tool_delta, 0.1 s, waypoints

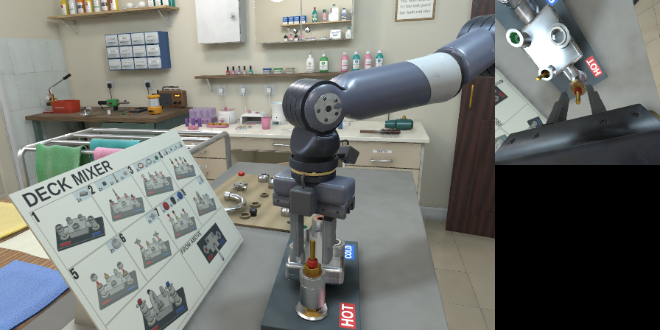R 88 293 511, 0 100 0, 84 0 -54, 37. Base. Camera 416, -1 28 96, 100 4 0

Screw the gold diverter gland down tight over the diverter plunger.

R559462420500500472500 B500500500
